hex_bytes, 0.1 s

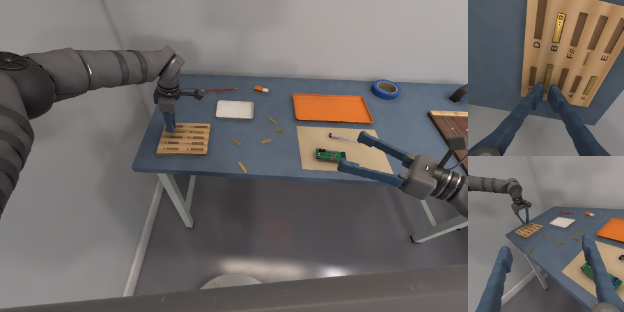R 300 430 326, -75 18 63, 65 14 74, 124. L -230 579 549, -19 98 0, -1 0 -100, 7. Camera 617, 0 81 59, 100 0 0

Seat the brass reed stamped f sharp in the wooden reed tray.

8008008008008008000008D78537C97C78986A8FF8
